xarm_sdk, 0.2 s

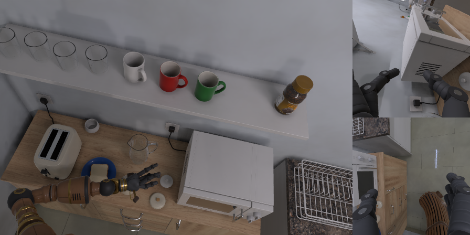R 419 -370 512, 40 1 -91, -62 -73 -28, 126, tips 0 -75 145, 23 74 147, 0 74 147, -23 74 147. L 554 331 299, 93 -34 -16, -21 -10 -97, 45, tips 0 32 145, 23 -103 129, 0 -30 146, -23 -103 129. Camera 285 31 1574, 37 36 -86, 82 -56 12
right.set_servo_cartesian([418.9, -370.1, 512.4, -162.7, -16.8, -45.5])
right.set_gripper_position(850)
right.move_thumb(0.0, -75.3, 145.1)
right.move_index(23.0, 73.6, 146.7)
right.move_middle(0.0, 73.6, 146.7)
right.move_ring(-23.0, 73.6, 146.7)
left.set_servo_cartesian([554.3, 331.2, 298.9, -99.3, -9.5, -108.8])
left.set_gripper_position(305)
left.move_thumb(0.0, 32.5, 144.7)
left.move_index(23.0, -102.5, 128.9)
left.move_middle(0.0, -30.4, 146.5)
left.move_ring(-23.0, -102.5, 128.9)

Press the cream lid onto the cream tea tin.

right.set_servo_cartesian([418.5, -370.1, 512.7, -162.7, -16.8, -45.6])
left.set_servo_cartesian([551.7, 337.4, 268.0, -104.1, -22.0, -97.0])
left.move_thumb(0.0, 32.4, 144.8)
left.move_index(23.0, -101.9, 129.4)
left.move_middle(0.0, -30.8, 146.1)
left.move_ring(-23.0, -101.9, 129.4)
